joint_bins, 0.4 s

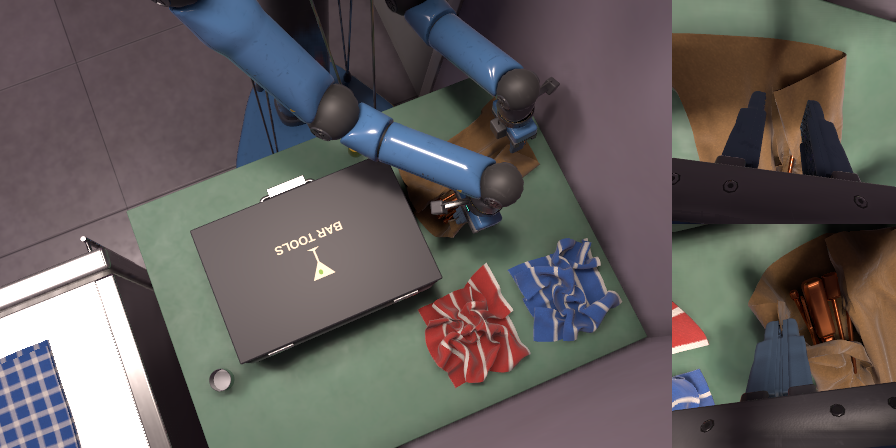R joints -42 36 63 -2 -104 -49, 488 145 92, -3 -9 -100, -100 -1 4, 2. L joints 15 -13 123 -8 -100 -103, 367 322 65, 13 17 -98, 99 4 14, 32. Torso joints 687. Base. Camera 674 -210 1339, -21 8 -97, 37 93 0

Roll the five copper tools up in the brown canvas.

128 128 127 128 128 128 0 129 105 135 136 174 166 87 128 128 128 128
